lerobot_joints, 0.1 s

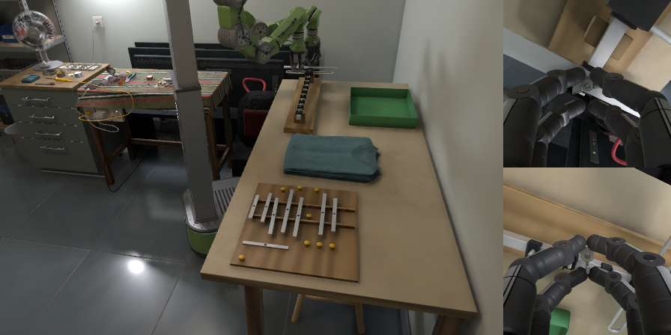R joints -32 3 40 72 116 152 64, 456 39 163, 0 0 -100, 10 100 0, 0, tips 18 -8 147, 18 8 146, -18 8 146, -18 -7 146. L joints 1 32 5 68 131 133 130, 603 211 125, -1 0 -100, -100 -1 1, 3, tips 18 10 147, 18 -9 147, -18 -9 147, -18 9 147. Torso joints 804. Base. Camera -251 -1776 827, 20 82 -54, 96 -26 -4
{"right_j1.pos": -32.3, "right_j2.pos": 2.9, "right_j3.pos": 39.6, "right_j4.pos": 71.7, "right_j5.pos": 116.4, "right_j6.pos": 152.0, "right_j7.pos": 64.3, "right_grip.pos": 0, "right_thumb_x.pos": 18.2, "right_thumb_y.pos": -7.7, "right_thumb_z.pos": 146.6, "right_index_x.pos": 18.4, "right_index_y.pos": 7.7, "right_index_z.pos": 146.2, "right_middle_x.pos": -18.4, "right_middle_y.pos": 8.0, "right_middle_z.pos": 146.3, "right_ring_x.pos": -18.4, "right_ring_y.pos": -7.1, "right_ring_z.pos": 146.2, "left_j1.pos": 1.5, "left_j2.pos": 31.7, "left_j3.pos": 5.2, "left_j4.pos": 68.0, "left_j5.pos": 131.0, "left_j6.pos": 133.0, "left_j7.pos": 129.9, "left_grip.pos": 2, "left_thumb_x.pos": 18.4, "left_thumb_y.pos": 9.7, "left_thumb_z.pos": 147.0, "left_index_x.pos": 18.4, "left_index_y.pos": -9.4, "left_index_z.pos": 146.6, "left_middle_x.pos": -18.4, "left_middle_y.pos": -9.2, "left_middle_z.pos": 146.6, "left_ring_x.pos": -18.4, "left_ring_y.pos": 9.5, "left_ring_z.pos": 146.6, "t1.pos": 804.1, "forward.pos": 0.0, "left.pos": 0.0, "turn_left.pos": 0.0}

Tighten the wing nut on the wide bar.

{"right_j1.pos": -32.3, "right_j2.pos": 2.9, "right_j3.pos": 39.7, "right_j4.pos": 71.7, "right_j5.pos": 116.4, "right_j6.pos": 152.0, "right_j7.pos": 64.2, "right_grip.pos": 0, "right_thumb_x.pos": 18.2, "right_thumb_y.pos": -1.7, "right_thumb_z.pos": 144.7, "right_index_x.pos": 19.4, "right_index_y.pos": -1.7, "right_index_z.pos": 142.3, "right_middle_x.pos": -17.4, "right_middle_y.pos": 0.4, "right_middle_z.pos": 143.2, "right_ring_x.pos": -17.4, "right_ring_y.pos": 0.9, "right_ring_z.pos": 142.2, "left_j1.pos": 1.5, "left_j2.pos": 31.0, "left_j3.pos": 5.5, "left_j4.pos": 67.0, "left_j5.pos": 133.1, "left_j6.pos": 129.7, "left_j7.pos": 116.1, "left_grip.pos": 3, "left_thumb_x.pos": 18.0, "left_thumb_y.pos": 10.0, "left_thumb_z.pos": 146.2, "left_index_x.pos": 18.4, "left_index_y.pos": -8.8, "left_index_z.pos": 146.5, "left_middle_x.pos": -18.4, "left_middle_y.pos": -8.9, "left_middle_z.pos": 146.5, "left_ring_x.pos": -18.4, "left_ring_y.pos": 10.0, "left_ring_z.pos": 146.6, "t1.pos": 804.1, "forward.pos": 0.0, "left.pos": 0.1, "turn_left.pos": 0.0}
